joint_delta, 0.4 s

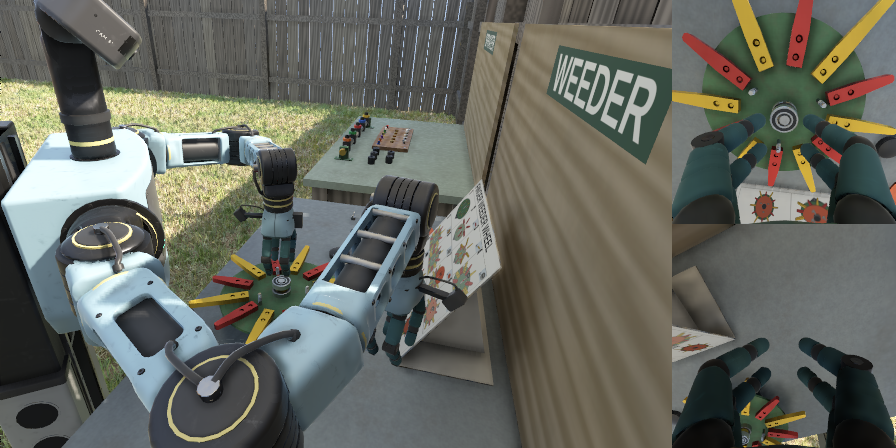R joints 89 76 -75 115 -86 102 7, 416 -332 197, 2 -1 -100, -84 -54 -1, 30, tips 19 -23 131, 19 23 131, -19 23 131, -19 -23 131. L joints 83 23 -80 117 -93 99 156, 345 13 142, 0 0 -100, 46 89 0, 38, tips 18 27 131, 19 -27 131, -19 -27 131, -19 27 131. Torso joints 677. Base. Camera 153 -698 619, 37 81 -46, 92 -40 3

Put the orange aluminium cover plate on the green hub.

R501498500501500501503499t500500500i500500500m500499500r500500500 L499504501503500499499499t500500500i500500500r500500500 B502538449
